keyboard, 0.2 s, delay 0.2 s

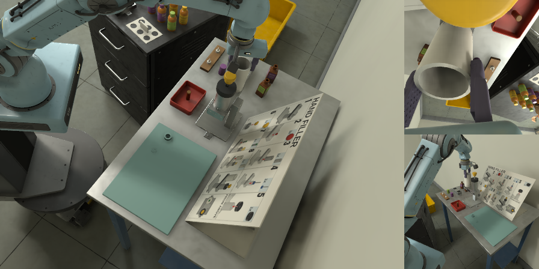R 178 656 619, 0 100 0, -100 0 0, 54. Base. Camera 1689, 12 86 50, 99 -14 0

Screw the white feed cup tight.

> d8 w8 e23 x10
